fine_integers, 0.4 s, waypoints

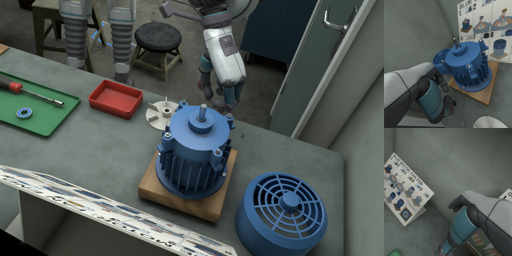R 682 -70 364, 0 0 -100, 100 0 0, 119, tips 21 -14 152, 30 130 154, 6 130 155. L 561 418 127, -3 -4 -100, -78 -62 5, 2, tips 24 -42 133, 27 -75 135, 9 -54 93. Base. Camera 1102 328 621, -68 6 -73, -4 99 12
68216,-6967,36448,22212,22204,-12,11900,2126,-1355,15192,2996,12958,15361,573,13027,15451,56058,41809,12718,27887,-13424,-139,206,2441,-4199,13318,2708,-7461,13545,895,-5428,9254,0,0,0

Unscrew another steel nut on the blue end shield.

68249,-6984,36432,22215,22212,5,11900,2125,-1353,15192,2996,12954,15362,572,13023,15453,59950,42295,17776,30163,-6307,-303,287,2430,-4193,13318,2707,-7454,13548,895,-5429,9272,-4,-2,-2
